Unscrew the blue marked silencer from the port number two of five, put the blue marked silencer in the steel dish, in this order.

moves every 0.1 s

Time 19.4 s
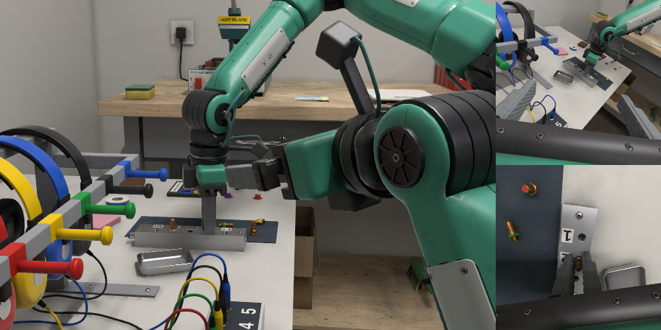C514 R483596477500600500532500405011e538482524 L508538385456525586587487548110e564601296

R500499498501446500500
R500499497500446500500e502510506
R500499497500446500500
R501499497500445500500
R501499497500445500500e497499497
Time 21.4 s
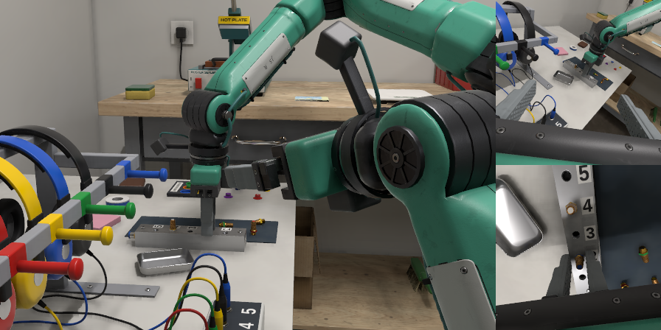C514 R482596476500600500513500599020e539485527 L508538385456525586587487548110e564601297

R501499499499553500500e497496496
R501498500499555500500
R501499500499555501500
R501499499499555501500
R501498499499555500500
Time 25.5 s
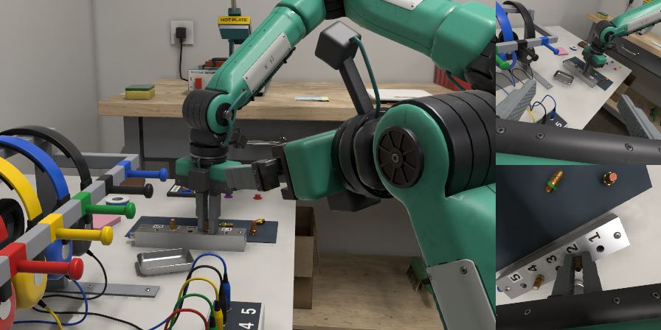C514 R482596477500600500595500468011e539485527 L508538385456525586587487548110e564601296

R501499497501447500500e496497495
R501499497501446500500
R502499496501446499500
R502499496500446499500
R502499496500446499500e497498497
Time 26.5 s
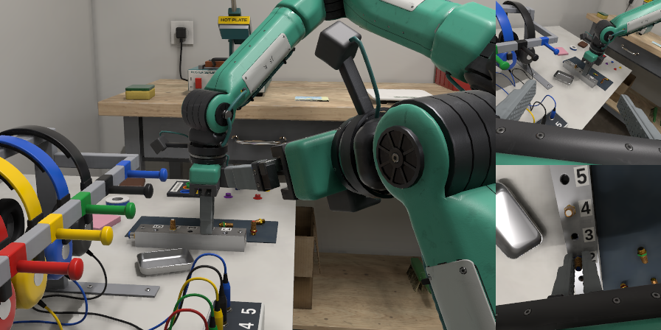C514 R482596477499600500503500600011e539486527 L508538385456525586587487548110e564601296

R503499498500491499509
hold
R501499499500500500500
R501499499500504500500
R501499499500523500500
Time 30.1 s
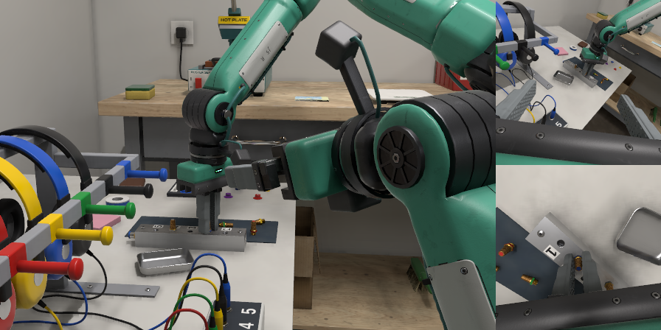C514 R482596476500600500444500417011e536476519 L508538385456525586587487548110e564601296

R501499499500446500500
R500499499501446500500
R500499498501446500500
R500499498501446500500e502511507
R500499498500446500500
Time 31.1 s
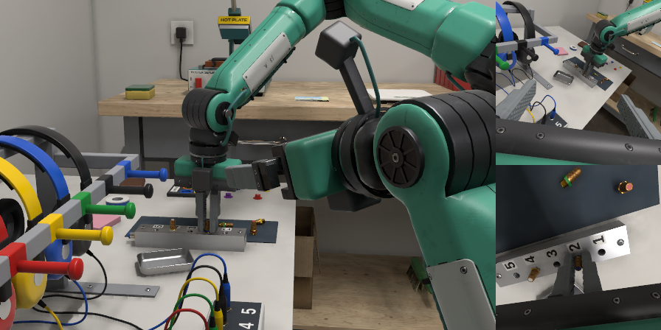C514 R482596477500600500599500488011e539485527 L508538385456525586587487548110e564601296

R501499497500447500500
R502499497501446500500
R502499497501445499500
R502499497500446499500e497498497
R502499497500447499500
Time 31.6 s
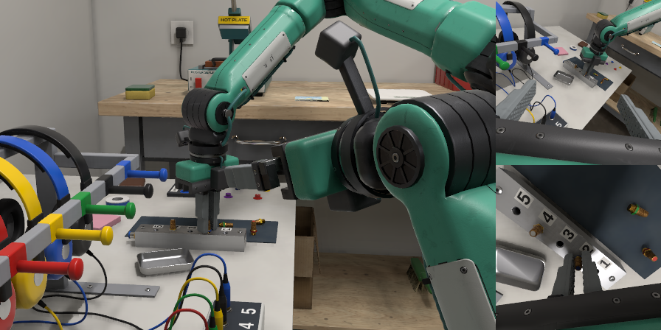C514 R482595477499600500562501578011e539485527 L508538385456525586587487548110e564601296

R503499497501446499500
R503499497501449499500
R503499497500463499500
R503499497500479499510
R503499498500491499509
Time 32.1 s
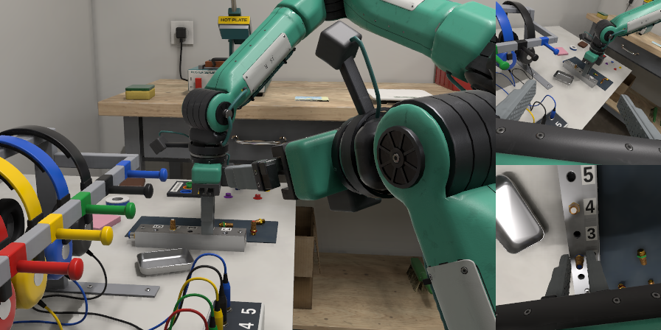C514 R482595476500600500499500600021e539486528 L508538385456525586587487548110e564601296

R501499499500501500500
R501500500500523500500
R501499500499544500500
R500499499499554501500
R501499499499555501500e496495494
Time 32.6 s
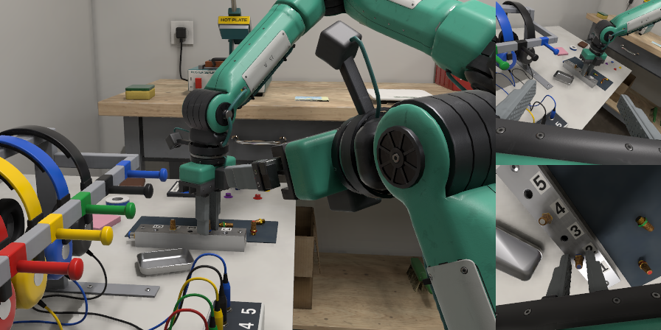C514 R482596476499600500559500581020e539484526 L508538385456525586587487548110e564601296

R501499499499555500500
R501499500499556500500
R500498500499555500500
R501498499499555501500
R501498499499555501500
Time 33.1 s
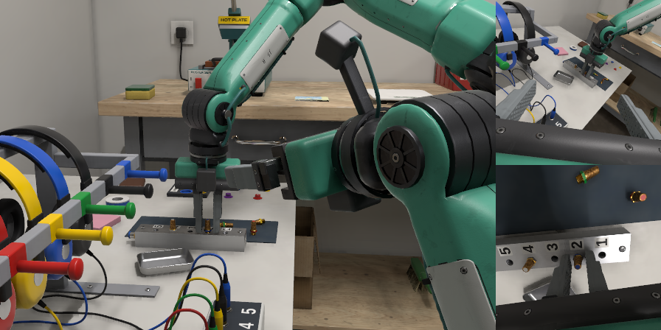C514 R482596476500600500599500489020e537479522 L508538385456525586587487548110e564601296

R501499499499555500500
R501499500499555500500e494492490
R501498500499555501500
R501498499499555501500e497495493
R501499499499555500500e497500497
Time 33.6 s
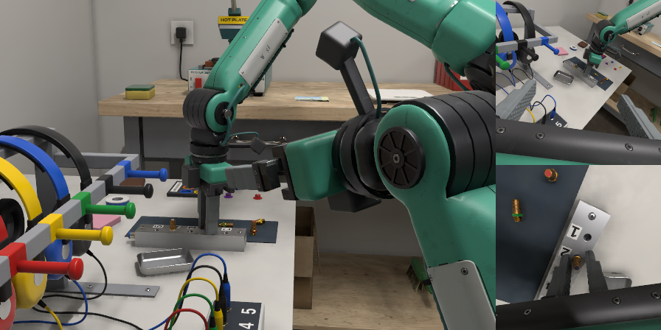C514 R482596476500600499540500408020e535474517 L508538385456525586587487548110e564601296

R501499500499555500500e498503500
R500499500499555500500e498501499
R501499499499555500500e497499496
R501499499499555500500e498500498
R501499499500555500500e498500498
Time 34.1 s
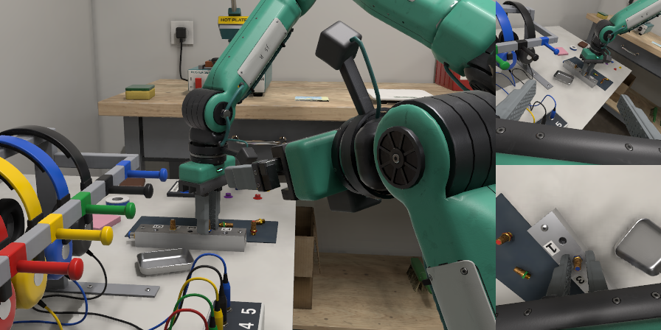C514 R482596476500600499440499420020e535474517 L508538385456525586587487548110e564601296

R501499500500551500500e499503501
R501499499500532501500
R501499499
hold
R501498500500500500480
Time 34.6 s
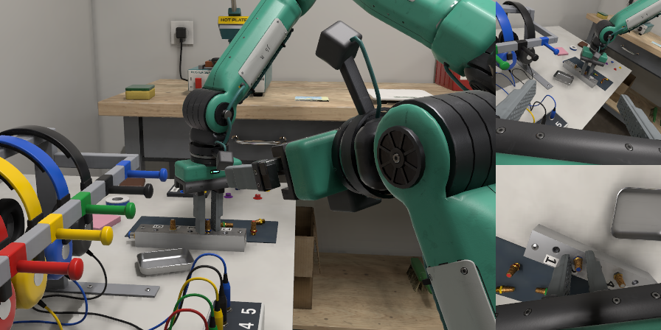C514 R482596476500600500414500448020e535474517 L508538385456525586587487548110e564601297

hold
hold
hold
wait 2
R501499499500477500500
R501499499501455500500e503514512
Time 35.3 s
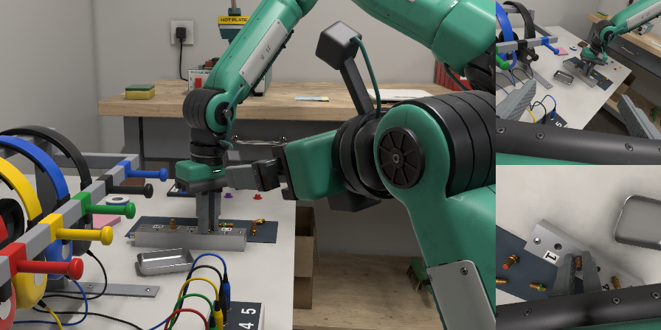C514 R482596476500600500429500430011e535474518 L508538385456525586587487548110e564601296

R500499499501447500500
R500499499501446500500
R500499499501446500500
R500499498501446500500
R500499498501446500500e503511508
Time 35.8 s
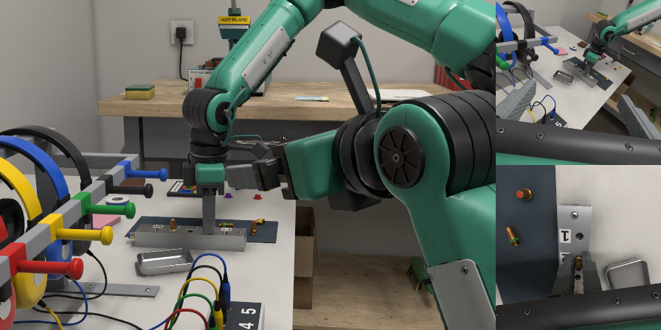C514 R483596477500600500522500403011e537480523 L508538385456525586587487548110e564601296

R500499498500447500500
R500499498500446500500
R501500497501446500500
R501500497501446500500e501509505
R501500497500446500500
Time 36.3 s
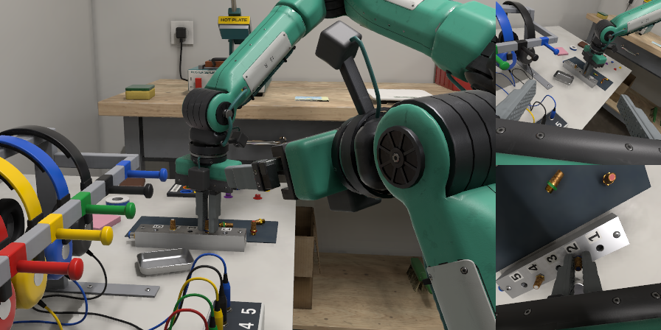C514 R482595477499600501595501468011e539485527 L508538385456525586587487548110e564601296

R501499497500446499500e497498497
R501499496500446499500
R502499496501446500500
R502499496500446500500
R502499496500446499500e497499497
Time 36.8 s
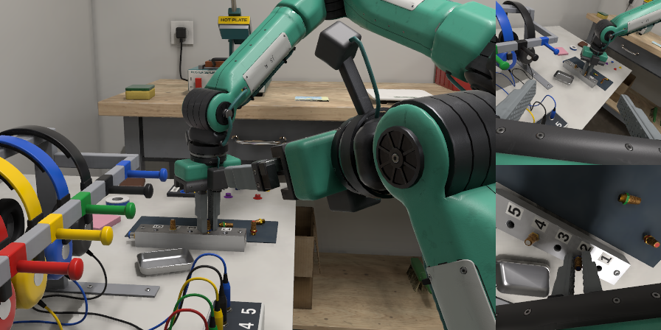C514 R482595477499600500577501564011e540486528 L508538385456525586587487548110e564601296

R503499497500447499500e496497495
R503499497501446499500
R503499497501449499500
R503499497500463499500
R503499497500478499510
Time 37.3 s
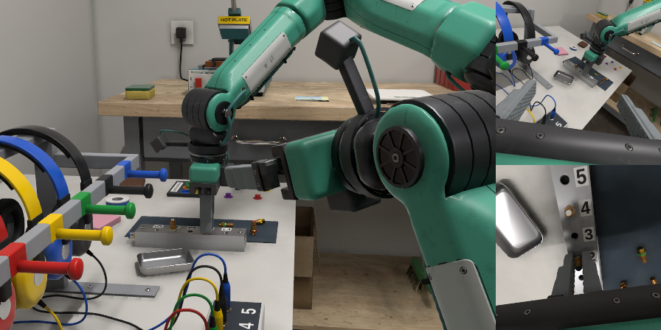C514 R482595477499600500503501600011e540486528 L508538385456525586587487548110e564601296

R503499497500490499509
hold
hold
R501500500500505500500
R501500500500524500500
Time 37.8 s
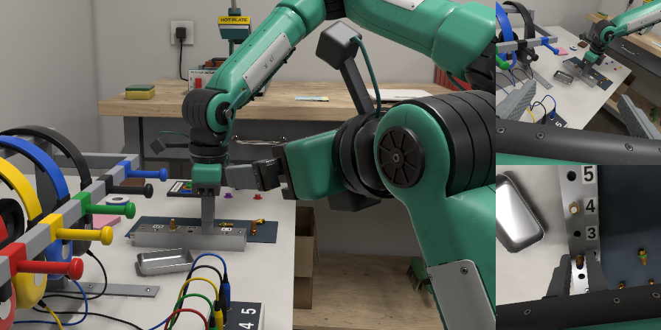C514 R482596476500600499505501600020e539486527 L508538385456525586587487548110e564601296

R501499500500544500500e497497497
R501498499499553501500
R501499499499555501500
R501499499499555500500
R500499500499555500500
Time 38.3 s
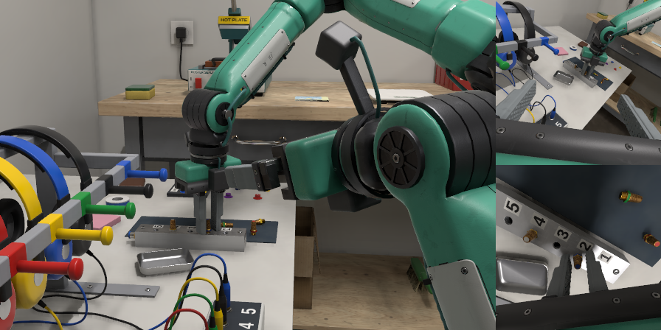C514 R482596476500600500587500549020e538482525 L508538385456525586587487548110e564601296

R500498499499555501500
R501498499499555501500
R501498499499555501500
R501499500499555500500
R501499500499555500500
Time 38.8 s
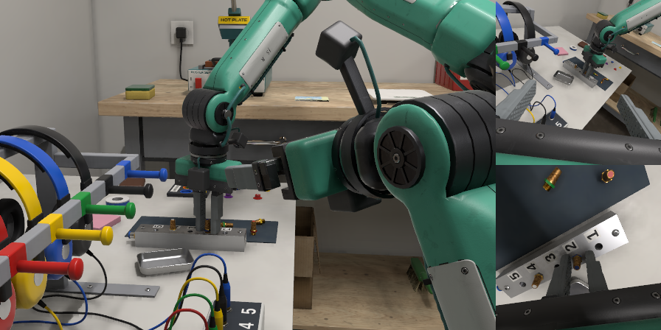C514 R482596476500600500586500449020e536477520 L508538385456525586587487548110e564601296

R501498499499555501500e495491489
R501498499499555501500e497497495
R501499500499555500500e498501498
R500499500499555500500e497499496
R501499499499555500500e498500498
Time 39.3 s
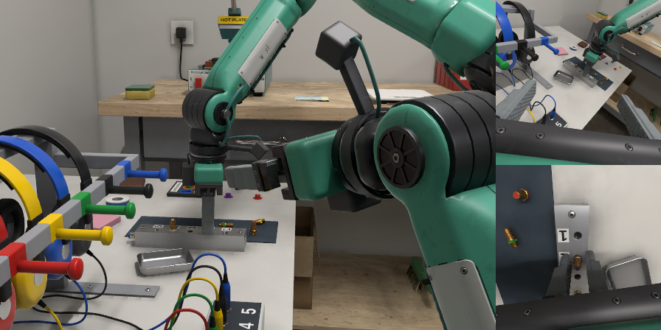C514 R482596476500600500499500400020e535474517 L508538385456525586587487548110e564601296

R501498499499555500500e498500498
R501499500499555500500e499502500
R501499499499555501500e498501499
R501499499499552501500e499503501
R501499499500531500500
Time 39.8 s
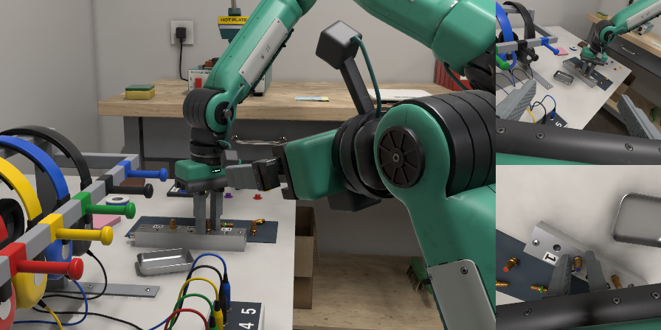C514 R482596476499600499416499445020e535474517 L508538385456525586587487548110e564601296

R501499500500511500500
hold
R501499500500500500480
hold
hold
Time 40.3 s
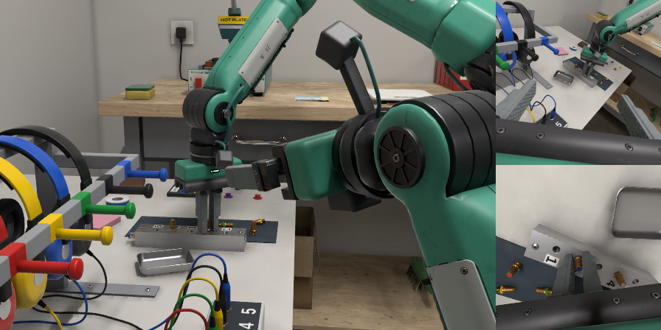C514 R482596476500600499414499449011e535474517 L508538385456525586587487548110e564601296

hold
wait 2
R501499499501477500500
R501499499501454500500e503513511
R501499499501447500500
R501499499501446500500
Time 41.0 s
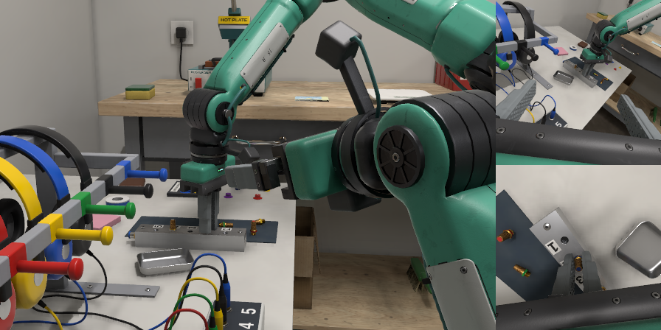C514 R482596477500600500462500407011e537477521 L508538385456525586587487548110e564601297

R500499499501446500500
R500499498501447500500e502513508
R500499498501447500500
R500499498501446500500
R501499498501446500500
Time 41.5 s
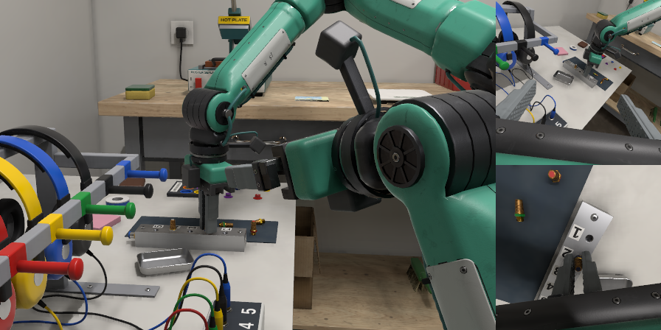C514 R482595477500600500559500419011e538482525 L508538385456525586587487548110e564602296

R501499497500446500500e501510506
R501499497500446500500
R501499497500446500500
R501499497501446499500e497499497
R501499497501446499500
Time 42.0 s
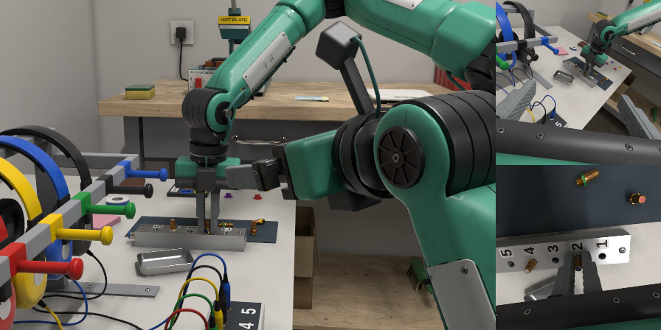C514 R482595477500600500600500509011e539485527 L508538385456525586587487548110e564601296

R502499497501446500500
R502499497500446500500
R502499497500446499500e496496495
R502499497501447499500
R503499497501447499500
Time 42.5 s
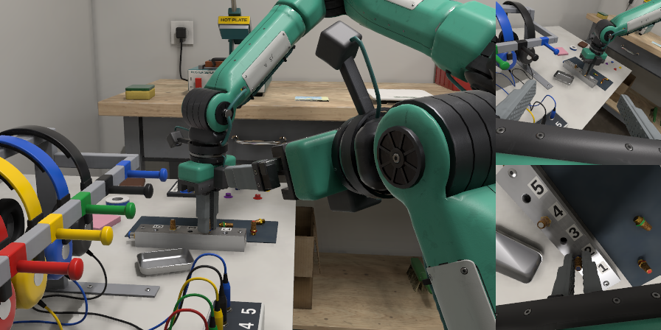C514 R482595477499600500545500589011e539484527 L508538385456525586587486548110e564601296

R503499497501449499500
R503499497500463499500
R503499497500479499510
R503499498500490499509
hold
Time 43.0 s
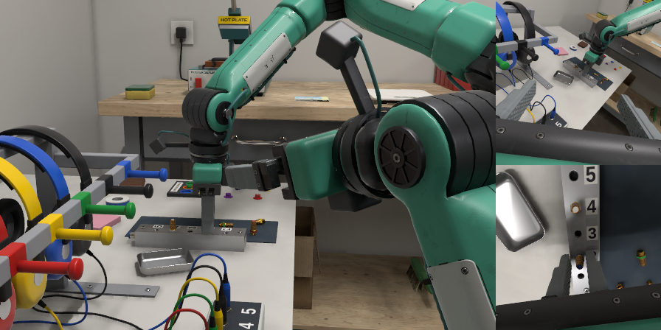C514 R482595476500600500497500600020e540486528 L508538384456525586587487548110e564601296

hold
R501499499500505500500
R501499499500524501500
R501499499499544501500
R501499499499553500500
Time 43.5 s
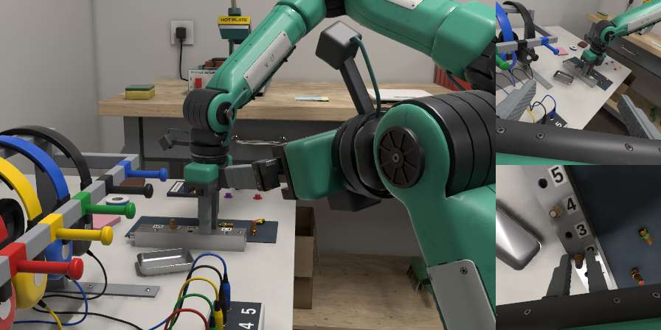C514 R483596476500600500542501591020e539485527 L508538385456525586587487548110e564601296

R500498500499555500500e496495495
R500498500499555500500
R501499500499555501500
R501499499499555501500
R501498499499555500500
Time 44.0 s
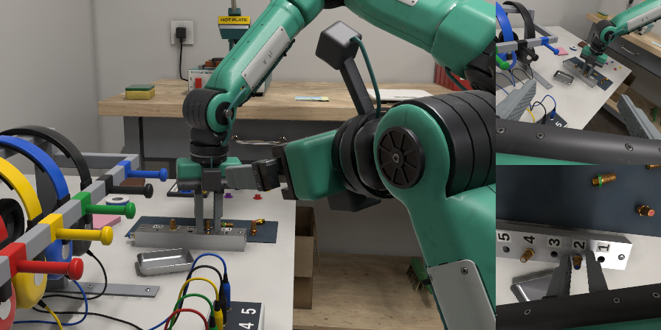C514 R482596476500600499600500510020e538480524 L508538385456525586587487548110e564601296

R500498499499555500500
R501499499499555500500
R501499499499555501500
R501498499499555501500
R501498500499555500500e497496494
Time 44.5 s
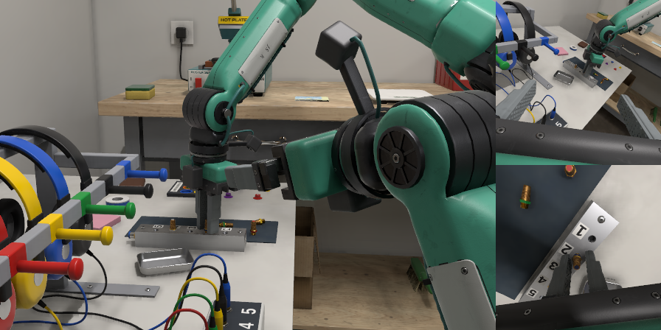C514 R482595476500600499558500419020e535474517 L508538385456525586587487548110e564601296

R501499500499555500500e499501499
R501499500499555500500e497499496
R501498499499556500500e498500498
R501498499500556500500e498501499
R501499500500555500500e498502500
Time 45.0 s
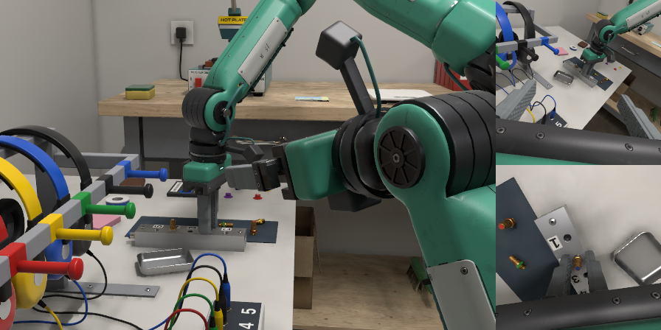C514 R482595476500600500458500409020e535473517 L508538385456525586587487548110e564601296

R501499499499554501500e498500498
R501499499499551501500e499503501
R501499499500532500500
R500499500500511500500
hold
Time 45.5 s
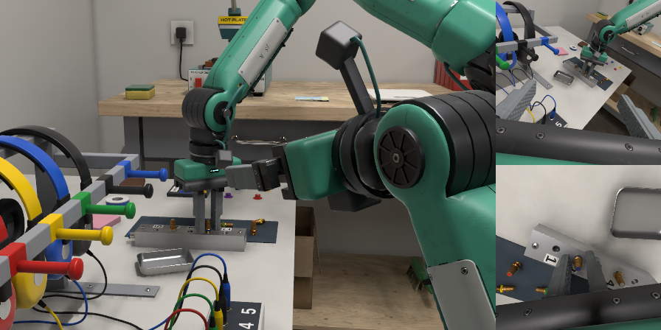C514 R482595476500600500414500448020e535474517 L508538385456525586587487548110e564601296

R501499500500500500480
hold
hold
hold
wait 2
R501499499500477500500
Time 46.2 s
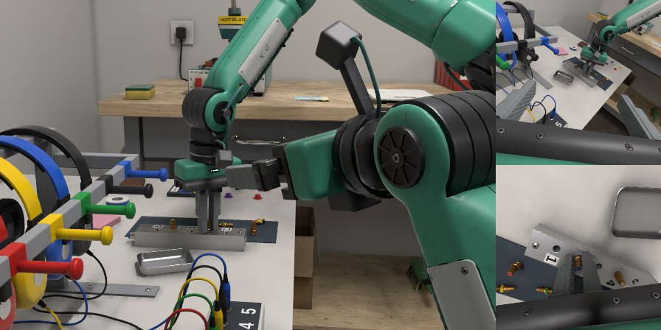C514 R482595476500600500417500445011e535474517 L508538385456525586587487548110e564601296

R501499499501454500500
R501499499501447500500e504514512
R501499499501446500500
R501499498501446500500
R501499498501446500500
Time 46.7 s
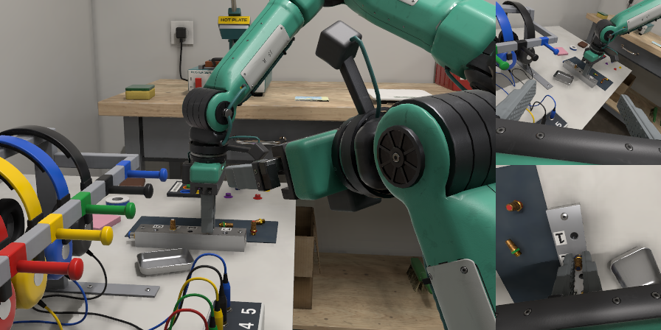C514 R482595477500600500503500400011e537479523 L508538385456525586587487548110e564601296

R501499498501447500500e503512508
R501499498500447500500
R501499498500447499500
R501499498501446500500
R501499497501446500500
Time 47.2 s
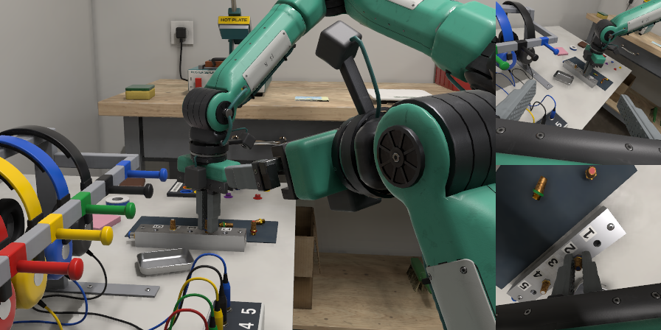C514 R482595477499600500586501450011e539484526 L508538385456525586587487548110e564602296

R501499497501446499500
R501499497500446499500e497500498
R502499497500446500500
R502499497500446500500
R502499497501446499500
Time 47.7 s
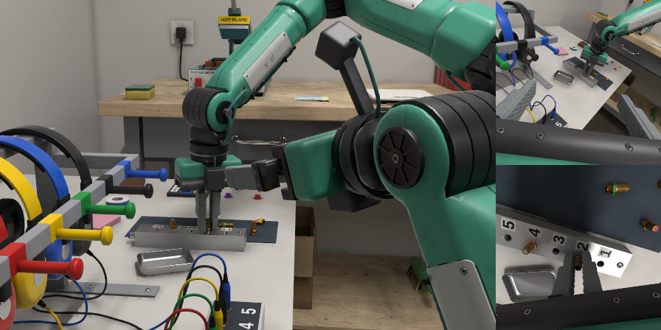C514 R482595477499600500588501547011e540485527 L508538385456525586587487548110e564601296

R502499497501446499500e496498496
R502499497501446499500
R502499497501446499500
R502499497500449499500
R503499497500463499500
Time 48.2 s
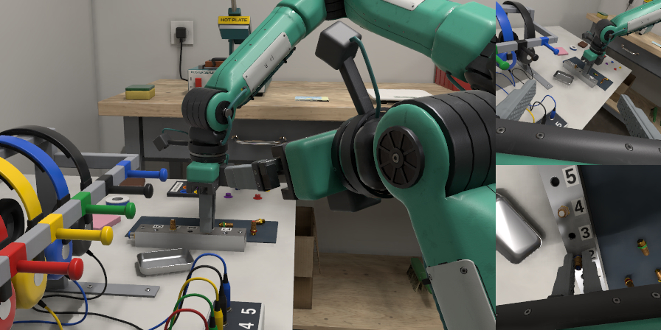C514 R482595477499600500511500599011e540486528 L508538385456525586587487548110e564601296

R503499498500479499510
R503499498500491499509
hold
R501499499500500500500
R500499500500504500500
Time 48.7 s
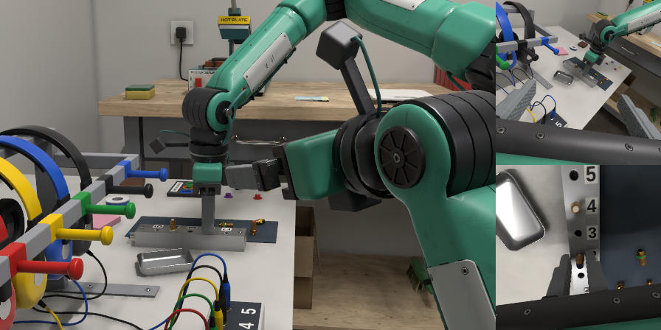C514 R482595476500600500498500600020e540486528 L508538385456525586587487548110e564601296

R500499500500523500500
R501499499499544501500
R501499499499554501500
R501499499499555500500
R501498499499555500500
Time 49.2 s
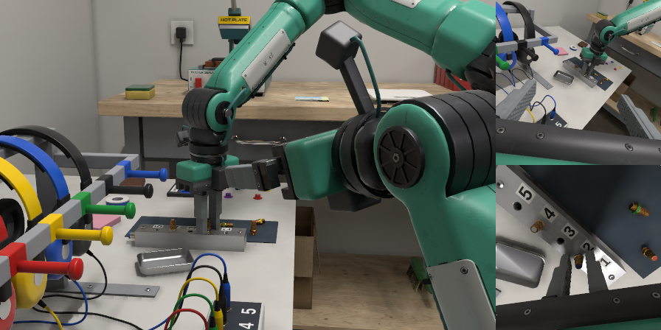C514 R482595476500600500575500567020e538483525 L508538385456525586587487548110e564601296

R501498500499555500500e497495495
R501499500499556501500
R501499500499555501500
R501498499499555500500
R501498499499555500500
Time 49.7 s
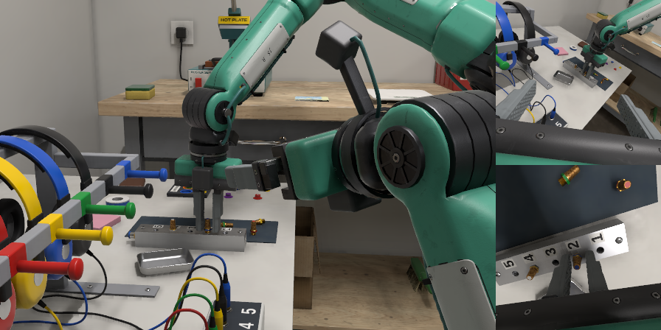C514 R482595476500600500595500468020e537478522 L508538385456525586587487548110e564601296

R500499499499555501500
R500498499499555501500
R501499499499555500500e496495493
R501499500499555500500e498500498
R501499500499555500500e497498496
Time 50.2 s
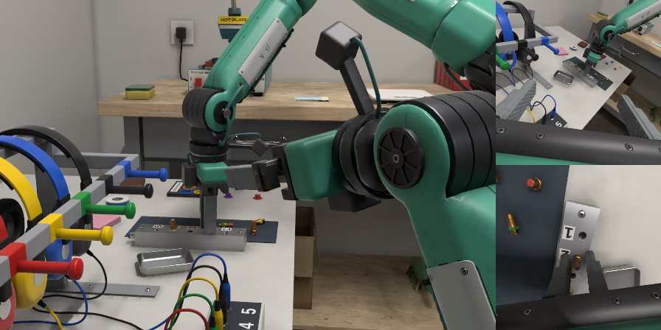C514 R482595476500600499520499402020e535474518 L508538385456525586587487548110e564601296

R501498499499555500500e498500498
R501498499499555500500e498500498
R501499500499555501500e499502500
R501499499500554501500e498501499
R501499499499551500500e498503500
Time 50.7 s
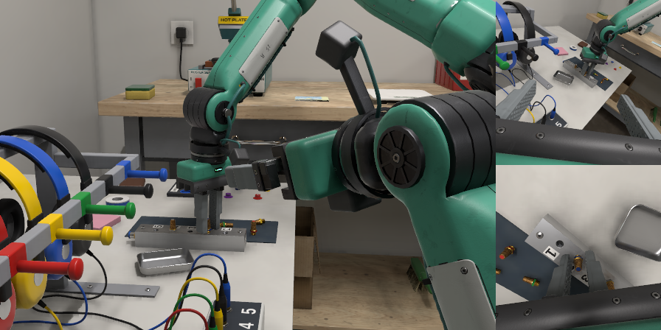C514 R482595476499600500426499433020e535473517 L508538385456525586587487548110e564601296

R500499500499532500500
R501499500500511500500e499503501
hold
R501499499500500500480
hold
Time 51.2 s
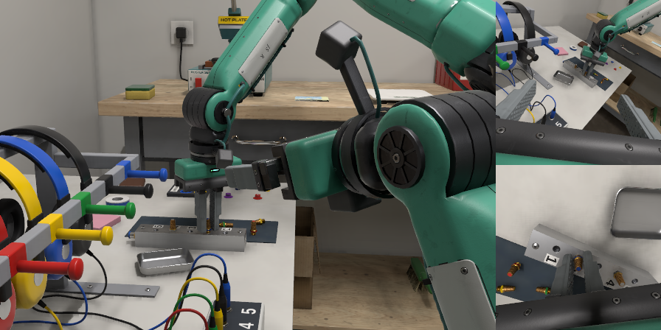C514 R482595476500600500414500449012e535474518 L508538385456525586587487548110e564601296

hold
hold
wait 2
R501499499501477500500
R501499499501454500500
R501499499501447500500
